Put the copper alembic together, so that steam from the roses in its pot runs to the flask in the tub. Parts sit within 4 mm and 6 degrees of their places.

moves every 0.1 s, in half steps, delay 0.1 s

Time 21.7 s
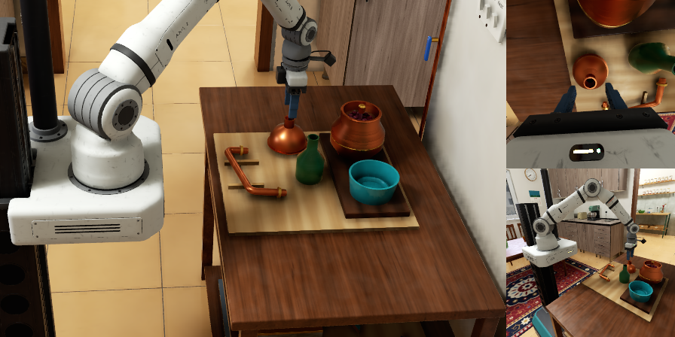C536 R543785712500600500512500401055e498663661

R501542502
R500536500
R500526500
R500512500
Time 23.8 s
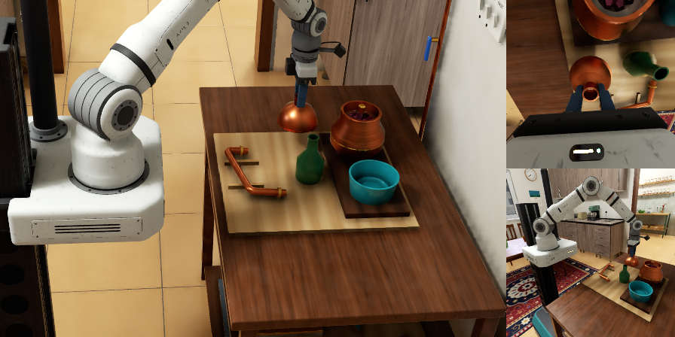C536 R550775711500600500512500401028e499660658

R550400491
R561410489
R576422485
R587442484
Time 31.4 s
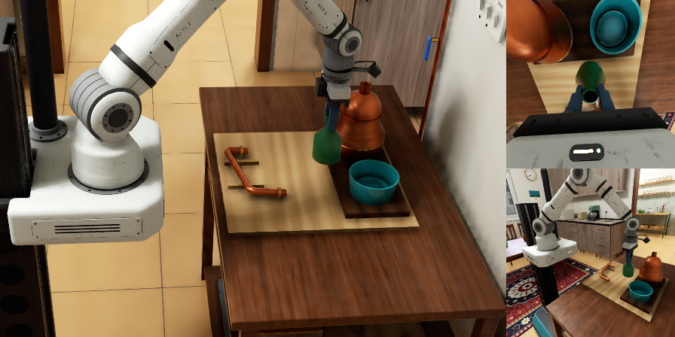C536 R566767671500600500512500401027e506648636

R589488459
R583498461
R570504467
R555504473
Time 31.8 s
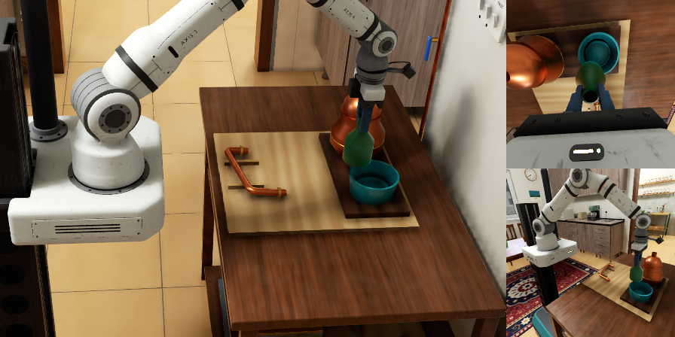C536 R584764663499600500512500401027e514653630

R537504483
R522502489
R509500496
hold
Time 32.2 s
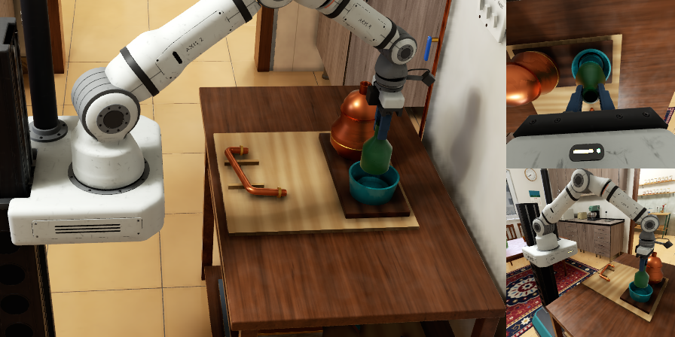C536 R593765658500600500512500401027e519658629

R500498500
hold
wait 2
R499518498
R499538498
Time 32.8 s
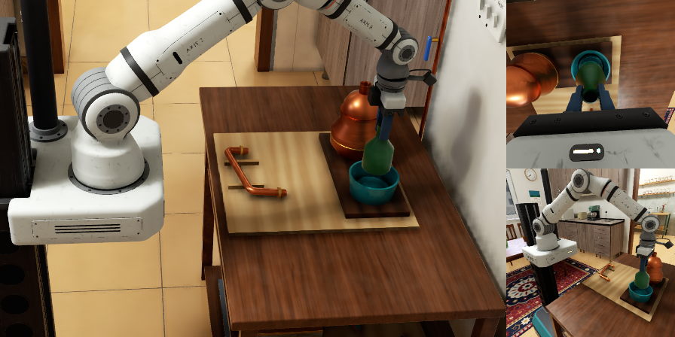C536 R593765658500600500512500401027e519659628

R497552500
R498550501
R497546500
R499540498
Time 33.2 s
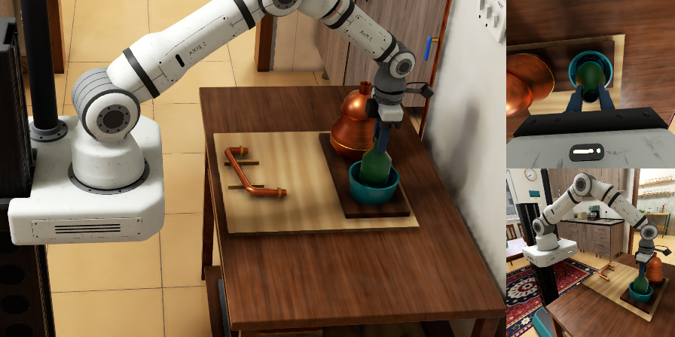C536 R593775658500600500512500401027e522663630

R499532498
R500522500
R500510500
hold
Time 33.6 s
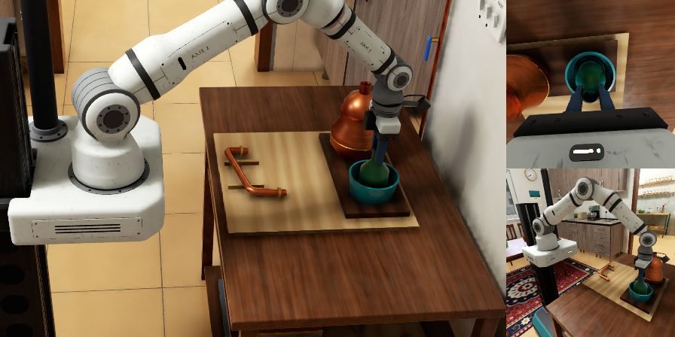C536 R593782658500600500512500401027e524667630

hold
R500500500500500500515
hold
hold
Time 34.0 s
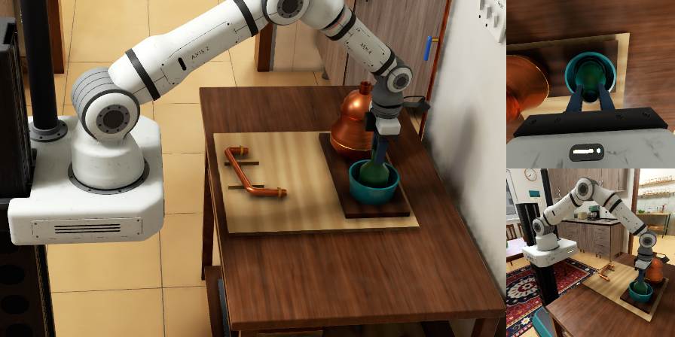C536 R593782658500600500512500401031e524668630

hold
hold
hold
R494488499500500497507
R489466498501500494500
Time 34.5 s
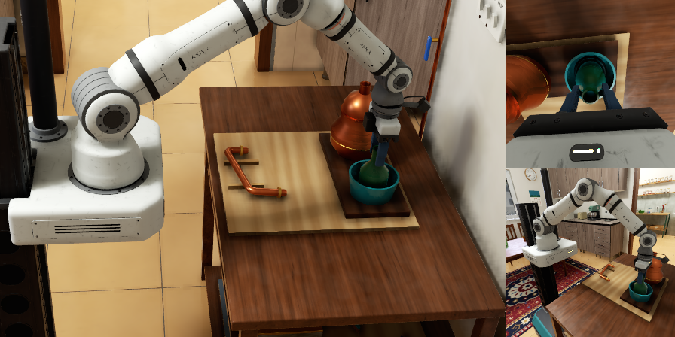C536 R593782658500600500512500401046e524668630

R474460499505500487500
R456480497508500477500
R442504497512498472500
R436514497515496470500
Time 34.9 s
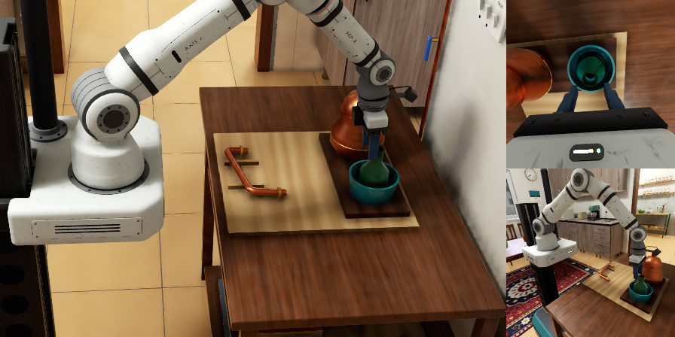C536 R586777658512599504512502401049e518657629

R438516495517496468500
R437514494517496468500
R436514497515494470500
R436514497515494470500
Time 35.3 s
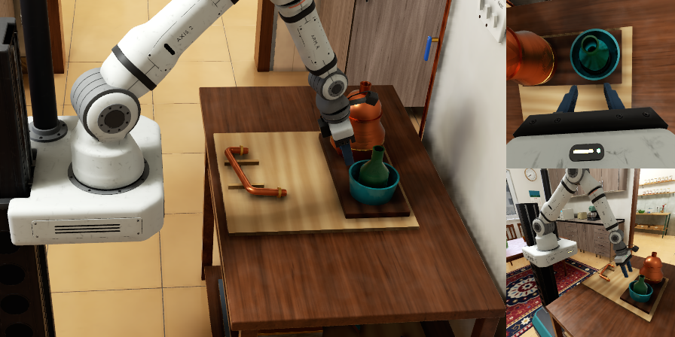C536 R573780657534593516517510402049e510647628

R437516498514494468500
R439516497511496467500
R443514496504500468500
R453514492497506468500
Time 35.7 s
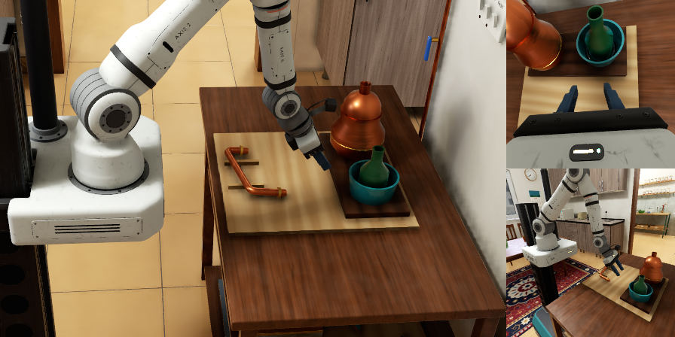C536 R560784657553581524523514404049e507646631

R459516490490512468500
R463516490488514469500
R459518490489514471493
R453522489493512470500
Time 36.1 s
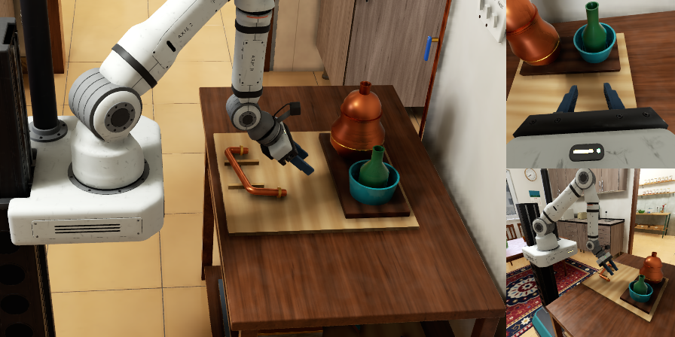C536 R551787655571568514517503402049e506653643

R451524490496508471500
R453524492500504476500
R461520493502502482500
R473514497501500487500
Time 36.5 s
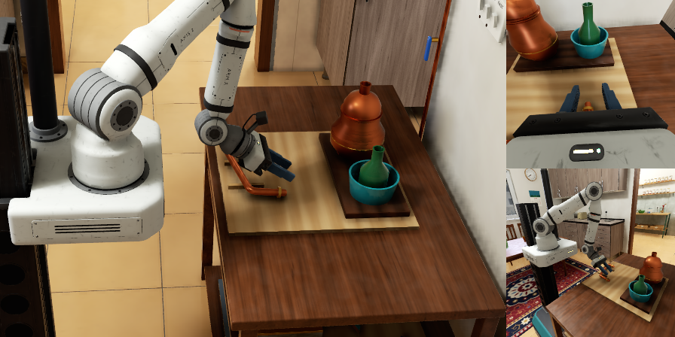C536 R541792654583554509512498401042e504667660

R486508498501500492500
R494504499
hold
R498500501
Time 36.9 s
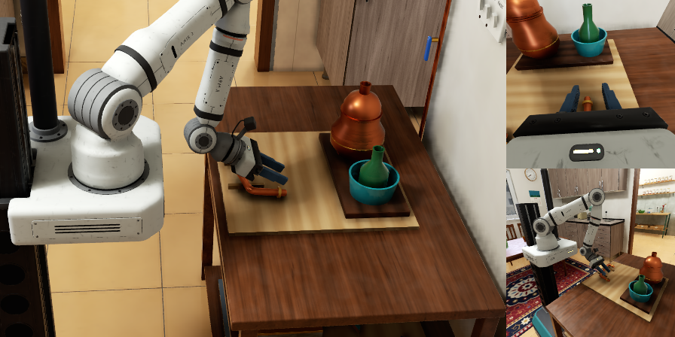C536 R538794653586550509512498401042e502674666

hold
hold
hold
R495520511500500497500
R491540519
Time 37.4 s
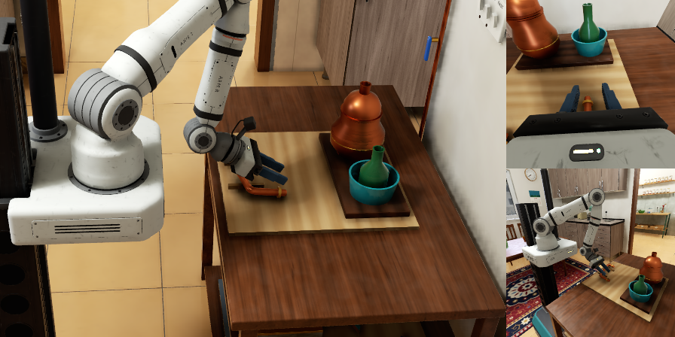C536 R538794653586550509512498401042e502676667

R483552514500500497500
R481550504
R479544498
R483534497
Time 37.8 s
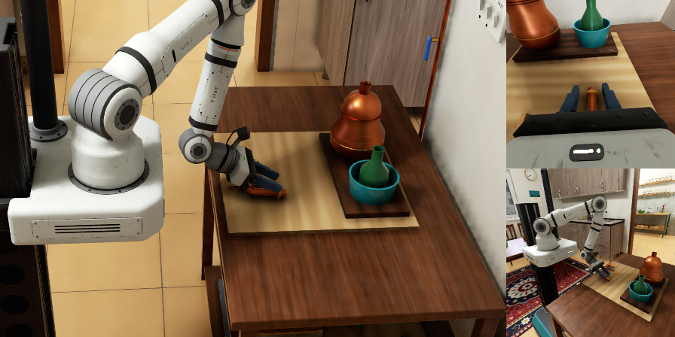C536 R535803656587548509512498401042e500686673

R492518499
hold
R500500500
R500500500500500500460
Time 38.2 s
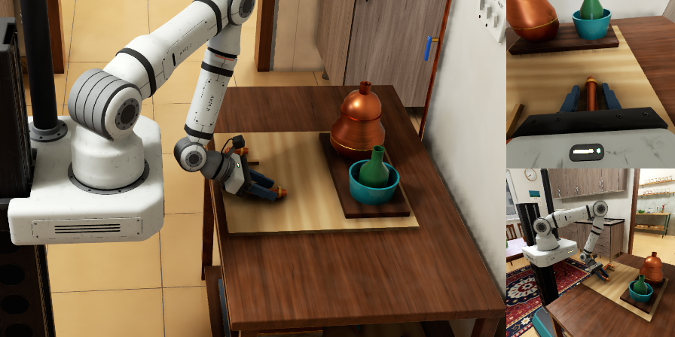C536 R533808656587548509512498401042e499692676

R500500500500500500460
R500500500500500500460
R499500498500500500460
hold
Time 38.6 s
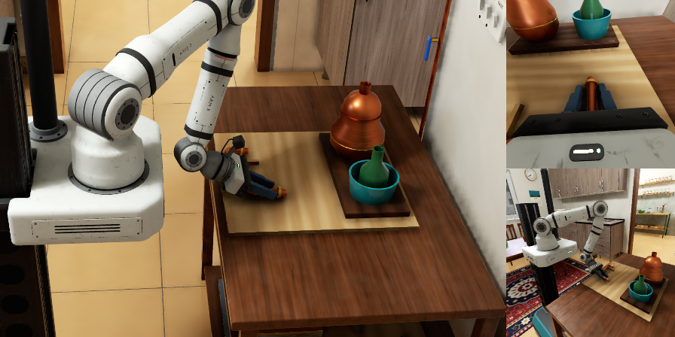C536 R533808656587548509512498401027e499692676

hold
hold
hold
R503496500
R517480503499500506500
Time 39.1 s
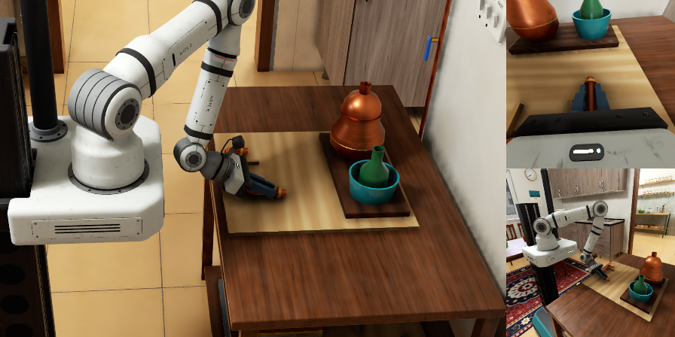C536 R532808656587548509512498401016e499692676

R535458504498502511500
R552440507498502518500
R560430509499500526500
R555438508503494532500
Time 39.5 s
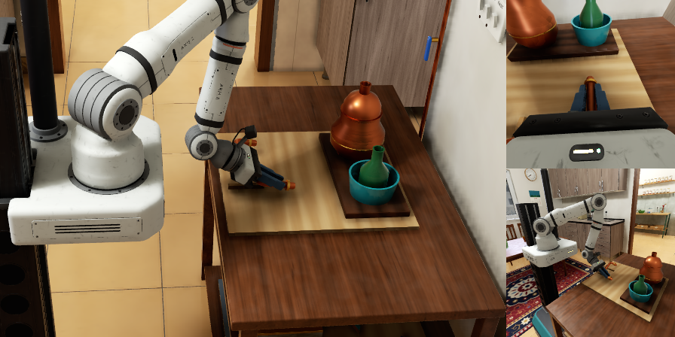C536 R539801656584554508511497401016e503678667

R543452506507488534500
R532468507510486532500
R526474509512486531500
R525478507513486532500
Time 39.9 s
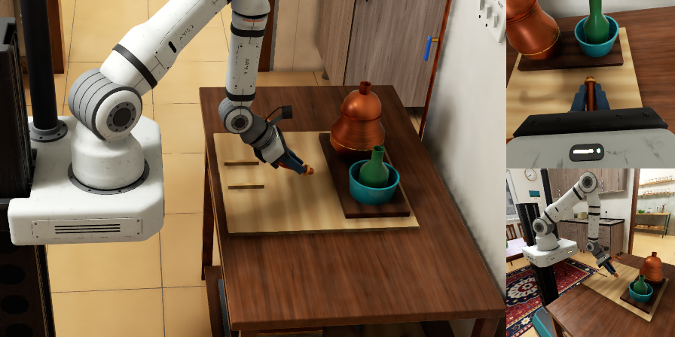C536 R549790658566573517519506402016e506653643

R528474505510490535500
R533470501501496536500
R537466500493502535500
R539464499487504534500
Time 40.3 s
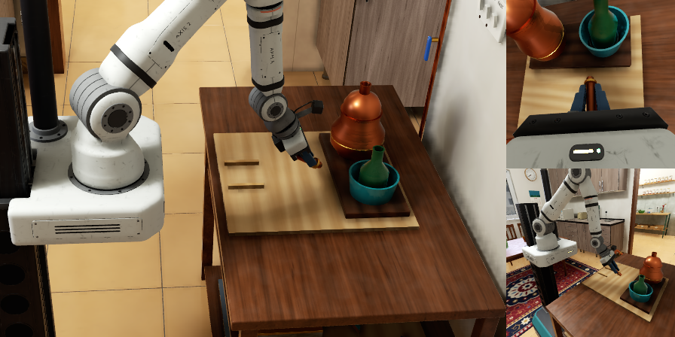C536 R555785658548584525523515404016e505646633

R542462497484506533500
R542460497484506533500
R539460499484506533500
R539460499483504532500
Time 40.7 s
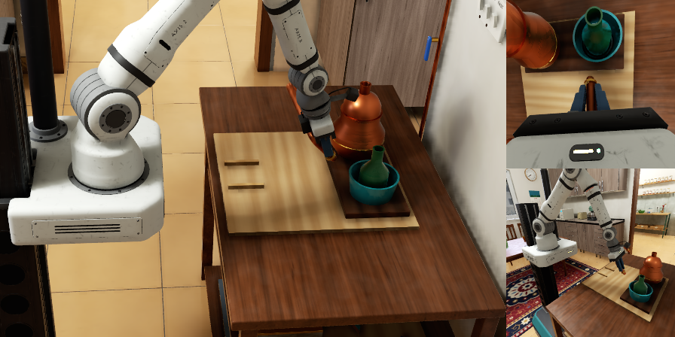C536 R564777657528595514516510402016e504642628

R539458497482502533500
R540458498484502533500
R542460500487502534500
R544468500491500536500
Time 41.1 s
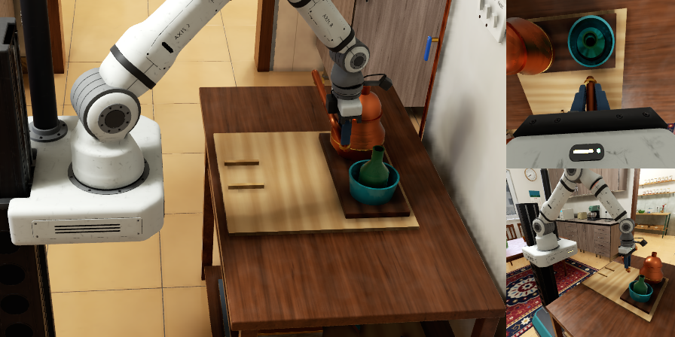C536 R573768657505600502512501401016e508646628

R547476503494500536500
R552488504497500537500
R555496505496500535500
R552504507497500530500
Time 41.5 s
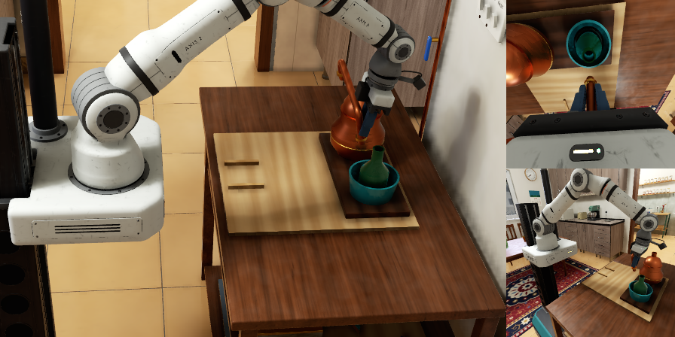C536 R583763657479598497512499401016e520660629

R545508507497500524500
R531506505499500516500
R518504502500500510500
R508500501
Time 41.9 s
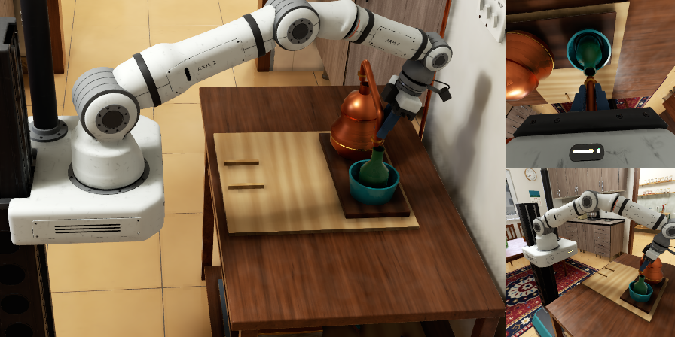C536 R592765658462592495512499401016e531683630

hold
hold
R500498500
hold
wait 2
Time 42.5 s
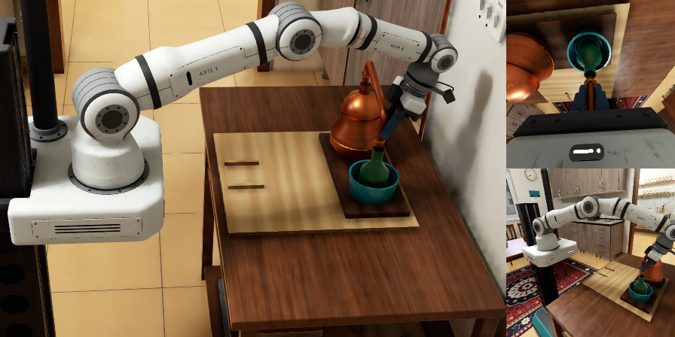C536 R593765658460592495512500401016e532687630

R503508500
R504516499502500499500
R504522499
R502520499
R499518498
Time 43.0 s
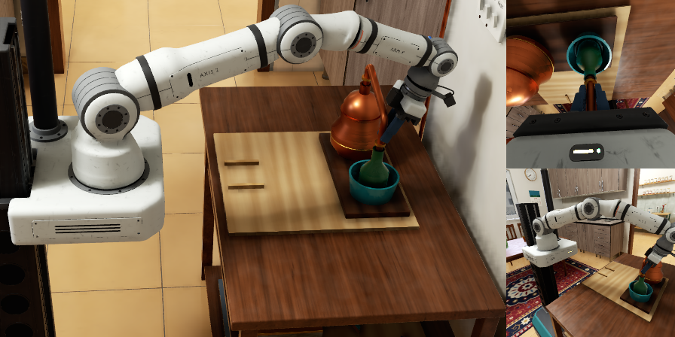C536 R594768658461592495512500401016e533689630

R500514500
R500508500
hold
hold
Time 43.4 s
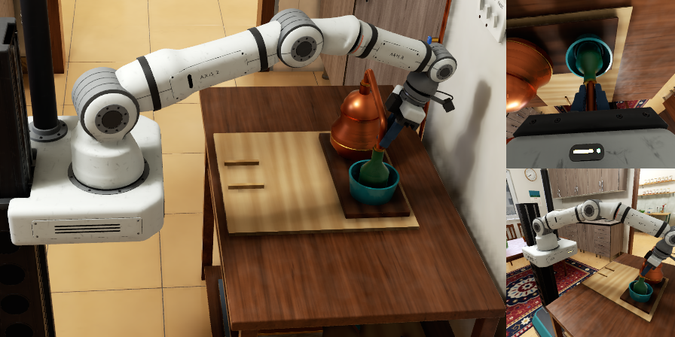C536 R594771658460592495512500401016e533691631

R500498500
hold
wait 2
R500500500500500500520
hold
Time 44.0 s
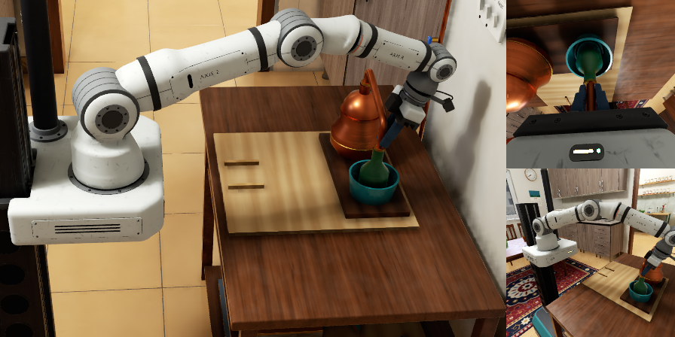C536 R594771658461592495512500401016e533690631

hold
hold
hold
hold
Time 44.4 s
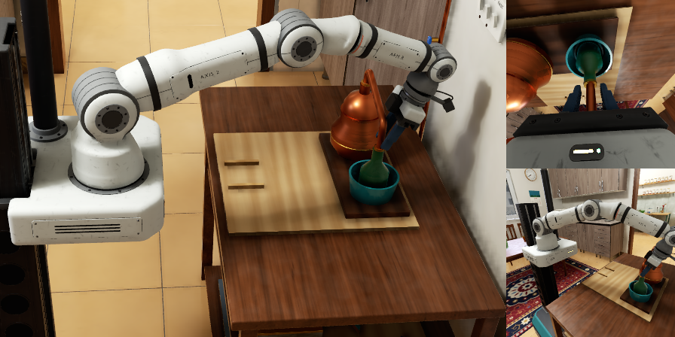C536 R594771658461592495512500401036e533691631

R503492500500500497514
R514474502500500493500
R525452504502500489500
R531432505503500483500
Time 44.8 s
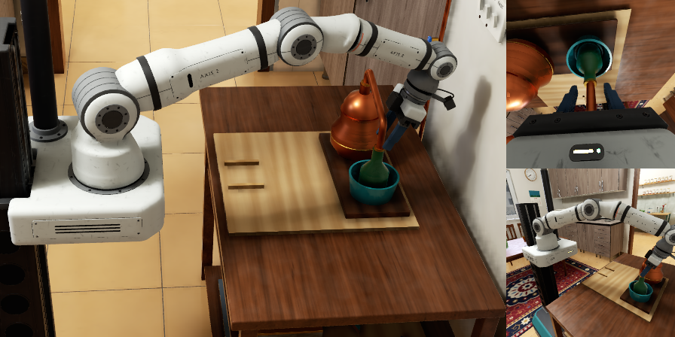C536 R595769658463593495512500401050e533689630

R527414503503500480540
R518398502502500479540
R506392508503500476540
R485396520503500473540
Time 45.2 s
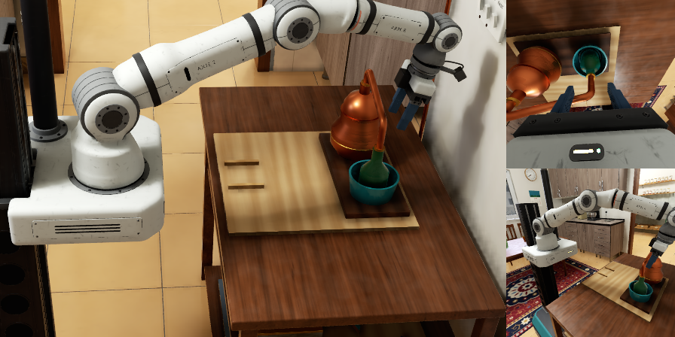C536 R601752659475597497512500401068e529678629

R459410532503500473533
R434436545504500475500
R421458554504500478500
R418470554503500480500
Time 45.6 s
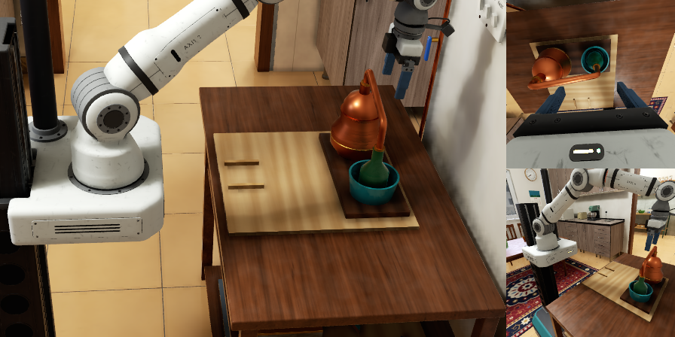C536 R594733665494600499512500401104e515653629

R426474548503500483500
R441480537502500486500
R461486525501500492500
R482494513
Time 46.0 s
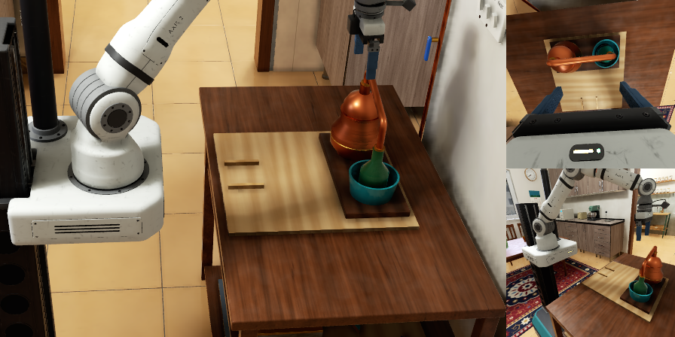C536 R579728676507600501512500401110e499639631

hold
hold
hold
hold
